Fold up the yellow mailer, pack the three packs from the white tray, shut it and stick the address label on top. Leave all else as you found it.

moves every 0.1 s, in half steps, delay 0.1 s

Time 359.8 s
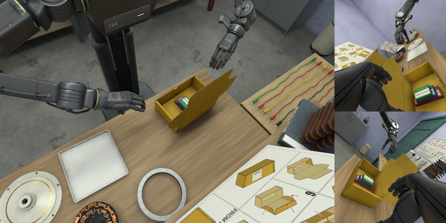C561 R477645328534594503590466528062t512502604i518576605m503576606r490577602l477578591e371599334 L558641382480593469550537578062t513498604i517424605m504423605r490423602l477422590e577592485

hold
hold
hold
hold
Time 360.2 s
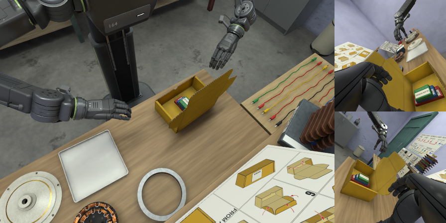C561 R469641321536593508590463521062t512502604i518576605m503576606r490577602l477578591e366596338 L558641382480593469550537578062t513498604i517424605m504423605r490423602l477422590e577592485

B499501501
B495509505
B489522512
B483532517
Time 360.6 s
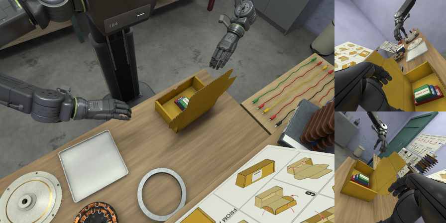C561 R470642322536593509590463521062t512502604i518576605m503576606r490577602l477578591e367596340 L558641384480593469550537578062t513498604i517424605m504423605r490423602l477422590e578592487

B482535519
B485528515
B493514508
hold
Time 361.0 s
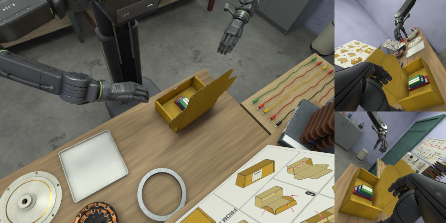C561 R484640339535593509589464526062t512502604i518576605m503576606r490577602l477578591e379596349 L569641405481593467546538580062t513498604i517424605m504423605r490423602l477422590e582592507

hold
R495504490501500498500
hold
hold
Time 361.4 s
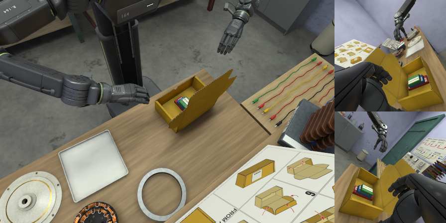C561 R483642336536593511589463526062t512502604i518576605m503576606r490577602l477578591e380596349 L568641403482593468546537581062t513498604i517424605m504423605r490423602l477422590e582592507

R501496508
hold
hold
hold
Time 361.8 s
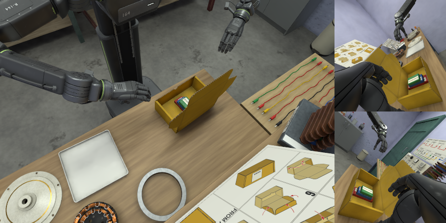C561 R484641338536593510589463526062t512502604i518576605m503576606r490577602l477578591e380596349 L569641405481593468545537581062t513498604i517424605m504423605r490423602l477422590e582592507

hold
hold
hold
hold
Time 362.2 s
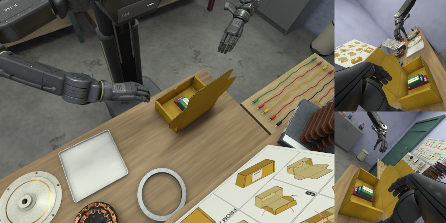C561 R484641338536593510589463526062t512502604i518576605m503576606r490577602l477578591e379596349 L569641404482593468546537581062t513498604i517424605m504423605r490423602l477422590e582592507

R514488496526512493500t500496500i500505500m500505500r500505500l500504498 L493480481498486524500t500504500i500496500m500496500r500496500l500496499
R528478492552524488500t500490500i499509501m500511500r500508500l500507497 L487460460495474546500t500509500i500491500m500491500r500491500l499492497
R542470488572534482500t500488499i500512499m500513500r500511500l499509496 L481444445494464566500t500512499i500488499m500488500r500490500l500491496
R546468486578536482500r500509500l499508496 L479440438492460572500r500492500l500493496
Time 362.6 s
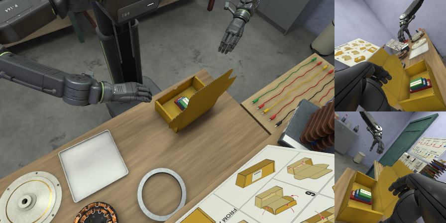C561 R486640337539590519589458517070t512498605i518581605m503580606r490581602l477580590e380597348 L568639402474590466537542583069t513501604i518420605m504420605r490419603l477419589e582592506

R543468486577536483500i500504499 L479444441493460570500m500495500r500495500
R537470490571534484500 L480448446493462565500
R538472492571532484500 L478448448494464563500
R540472492572534482500 L477446447493462567500l499498499
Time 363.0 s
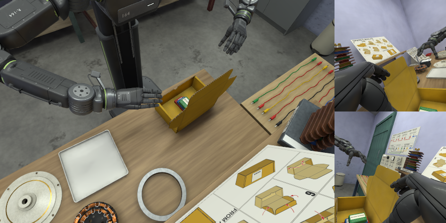C561 R493634336553572545584450480081t512490603i518589604m503589606r490590602l476588586e383600346 L564629391451575455500552586081t513510603i518411604m504411605r490410603l477414587e584592502

R540474492575536482500 L475446445493462567500
R536476491569534483500 L477452449494464563500
R531478494563530485500 L479458456495468556500
R529478496558528486500 L478458458496470554500
